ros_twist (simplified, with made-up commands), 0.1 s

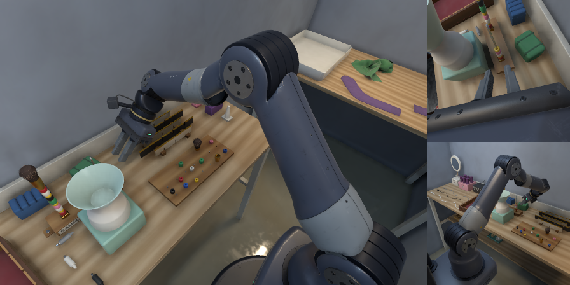R 650 43 127, 13 65 -75, 98 -19 1, 24. Base. Camera 225 267 659, 33 -59 -73, -82 -56 8

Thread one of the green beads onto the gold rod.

twist: {linear: {x: -0.147, y: -0.181, z: -0.054}, angular: {x: 0.00, y: 0.00, z: -1.01}}
gripper: {position: 0.024}
cmd_vel: {linear: {x: 0.000, y: 0.000}, angular: {z: 0.00}}
